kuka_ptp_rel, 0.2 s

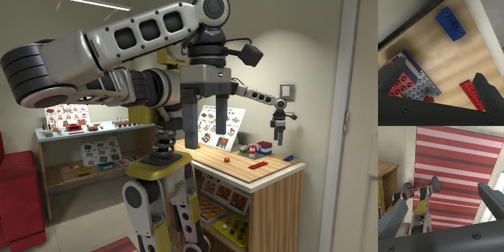R joints 103 75 -79 116 -76 110 -136, 349 -331 351, 0 0 -100, 0 -100 0, 110. L joints 84 91 -104 76 95 -70 5, 319 613 121, -1 0 -100, 35 -94 0, 106. Torso joints 478. Base. Camera 530 -694 442, -51 84 -18, 86 52 -2

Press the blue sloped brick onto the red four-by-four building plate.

L: PTP_REL {A1 -2.36, A2 -6.07, A3 -0.22, A4 -5.45, A5 2.18, A6 2.02, A7 -14.24}
L: GRIP(108.9)
